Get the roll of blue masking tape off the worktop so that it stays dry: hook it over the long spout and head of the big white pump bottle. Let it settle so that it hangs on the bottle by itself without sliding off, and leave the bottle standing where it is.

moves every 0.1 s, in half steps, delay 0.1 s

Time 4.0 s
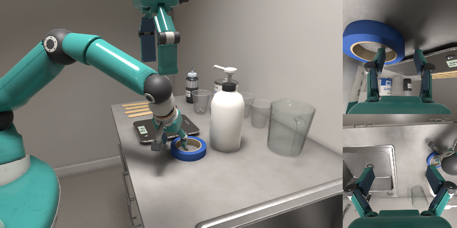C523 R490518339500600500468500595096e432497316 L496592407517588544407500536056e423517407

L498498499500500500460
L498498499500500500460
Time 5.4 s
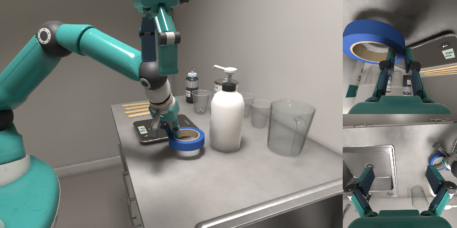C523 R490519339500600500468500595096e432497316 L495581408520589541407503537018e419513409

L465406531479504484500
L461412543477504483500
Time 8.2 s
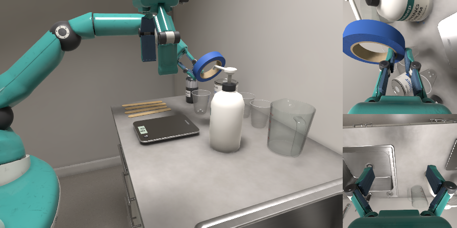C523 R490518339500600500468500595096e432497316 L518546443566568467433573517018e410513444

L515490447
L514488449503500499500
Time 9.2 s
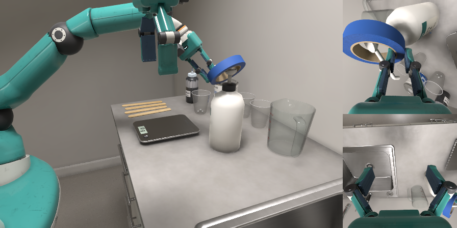C523 R490518339500600500468500595096e432497316 L525541420563577489429563532018e418514426

L505496496533502502500
L504496497533504502500
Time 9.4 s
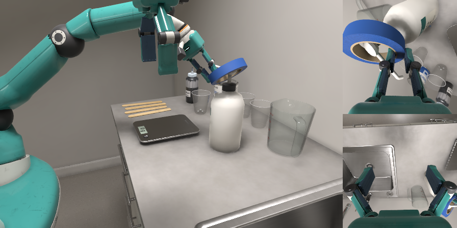C523 R490518339500600500468500595096e432497316 L526541419562578498429557541018e420515422

L503498499533506502500
L503500499533508502500
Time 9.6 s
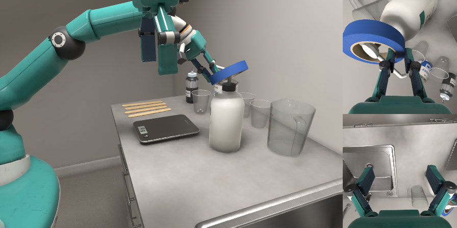C523 R490518339500600500468500595096e432497316 L527541419561579507429551549018e422516419

L502498501532510504500
L504498502530512503500
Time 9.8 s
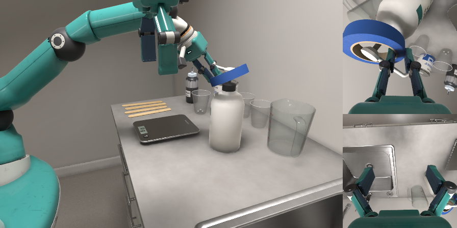C523 R490518339500600500468500595096e432497316 L527542419561578515430543557018e423517416

L504498505530514503500
L502498508529518504500
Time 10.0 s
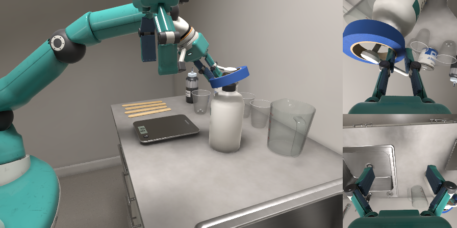C523 R490518339500600500468500595096e432497316 L528542420561577521433536565018e423518414

L502500508527520505500
L502508508522522505500
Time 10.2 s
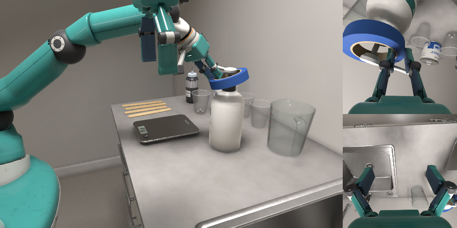C523 R490518339500600500468500595096e432497316 L528542421561575525437526573018e424518413

L502514508519526508500
L502516508512524511500
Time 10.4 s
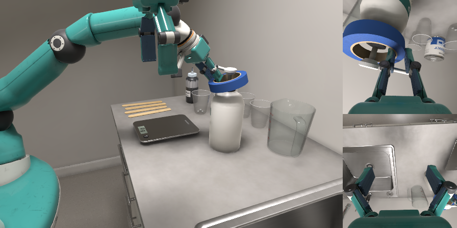C523 R490518339500600500468500595096e432497316 L528544421561575526444519580018e424518414

L503518504506520510500
L500518500502514508500
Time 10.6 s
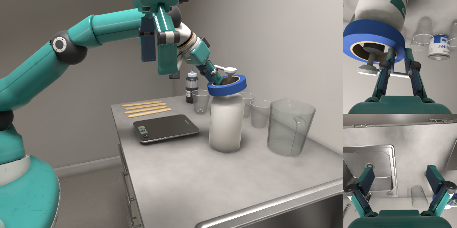C523 R490518339500600500468500595096e432497316 L529546422560577523450513586018e424519414

L498510499502508505500
hold
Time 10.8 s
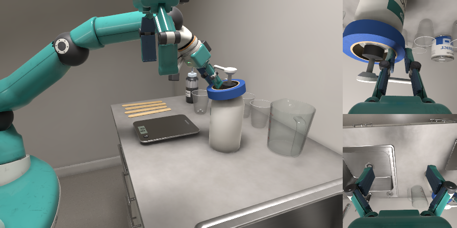C523 R490518339500600500468500595096e432497316 L529548422559578521454511588018e425520415

hold
L498498499500500500510
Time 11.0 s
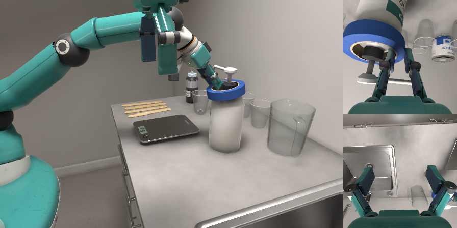C523 R490518339500600500468500595096e432497316 L529548422559578521455510589018e425520415

L498498499500500500509
hold
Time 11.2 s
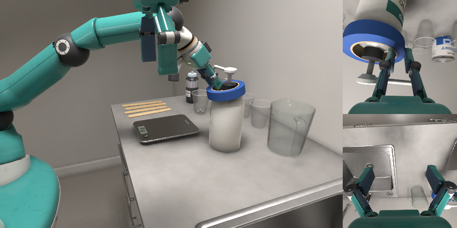C523 R490518339500600500468500595096e432497316 L529549422558578521455510589019e425520415

hold
hold
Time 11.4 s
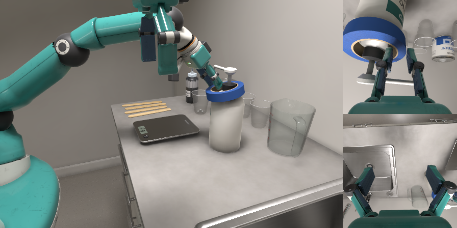C523 R490518339500600500468500595096e432497316 L529549422558578521455510589027e425520415

L496494498
L493488496
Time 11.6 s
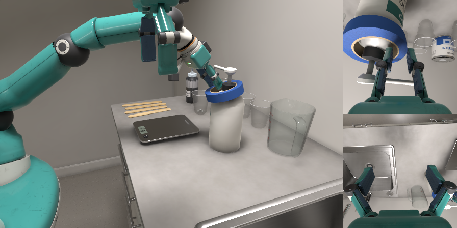C523 R490518339500600500468500595096e432497316 L529549422558578521455510588027e425520415

L485476494
L474464493
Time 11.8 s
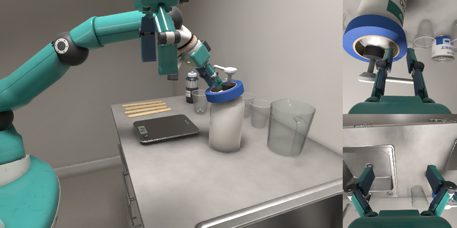C523 R490518339500600500468500595096e432497316 L528547422558578521455510589027e425520415

L462452491
L450442491
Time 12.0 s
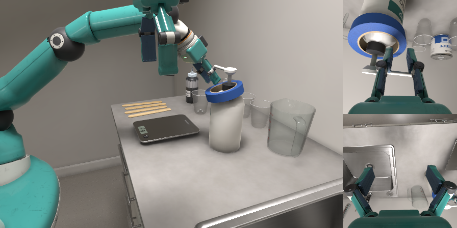C523 R490518339500600500468500595096e432497316 L525543421559578521455510588027e422517415

L443438496
L438438501
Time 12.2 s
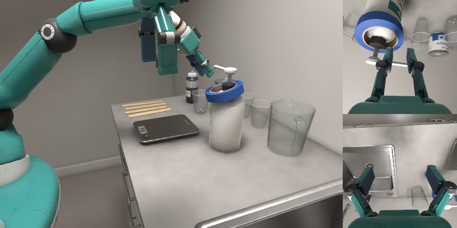C523 R490518339500600500468500595096e432497316 L519537420559578521455510589027e418511416

L434444508
L432450516
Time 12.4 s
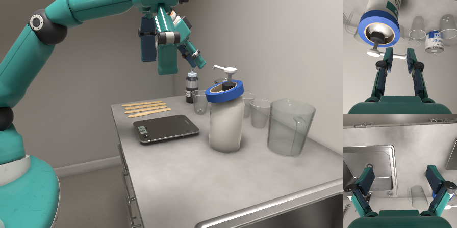C523 R490518339500600500468500595096e432497316 L513530421559578521455510589027e411505418

L441460516
L458472514
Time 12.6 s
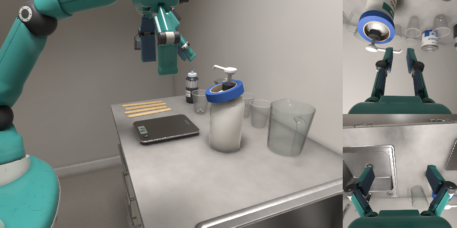C523 R490518339500600500468500595096e432497316 L505525423559578521455510589027e404500420

L477484508
hold
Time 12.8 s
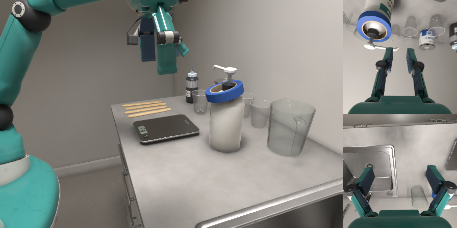C523 R490518339500600500468500595096e432497316 L502523424559578521455510589027e400497422

L497498501
hold
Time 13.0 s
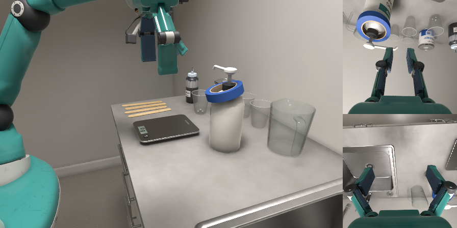C523 R490518339500600500468500595096e432497316 L501523424559578521455510589027e399497422

hold
hold
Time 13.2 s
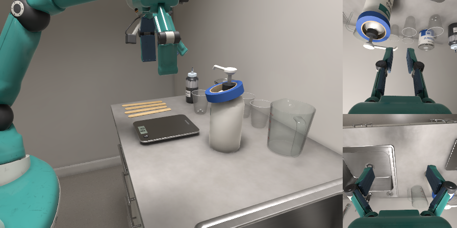C523 R490518339500600500468500595096e432497316 L501523424559578521455510589027e399496423

hold
hold
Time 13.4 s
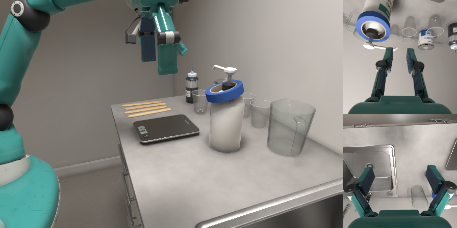C523 R490518339500600500468500595096e432497316 L501523424558578521455510588027e399497423

hold
hold
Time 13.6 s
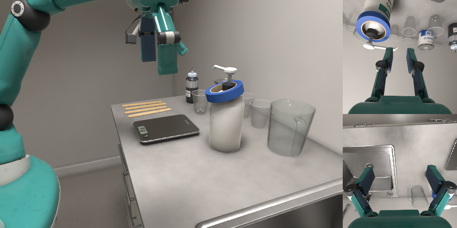C523 R490518339500600500468500595096e432497316 L501523424558578521455510588027e399497423

hold
hold
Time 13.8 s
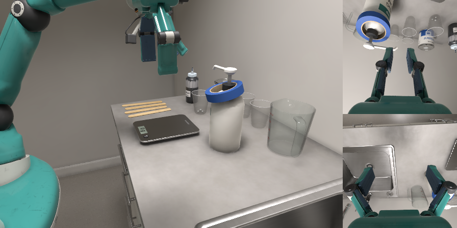C523 R490518339500600500468500595096e432497316 L501523424558578521455510588027e399497422

hold
hold
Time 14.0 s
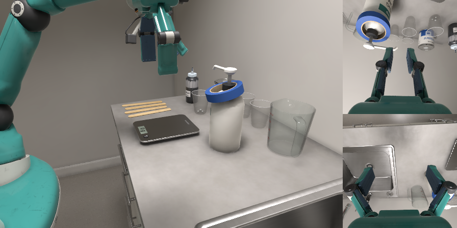C523 R490518339500600500468500595096e432497316 L501523424558578521455510588027e399497422

hold
hold
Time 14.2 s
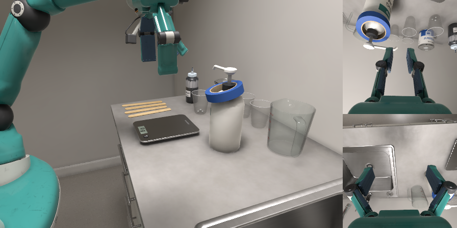C523 R490518339500600500468500595096e432497316 L501523424558578521455510588027e399497422

hold
hold
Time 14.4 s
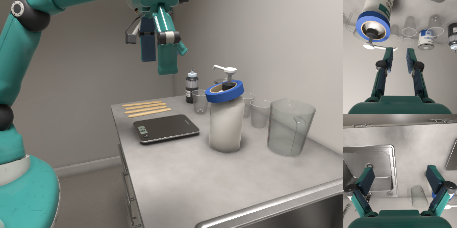C523 R490518339500600500468500595096e432497316 L501523424558578521455510588027e399497422

done
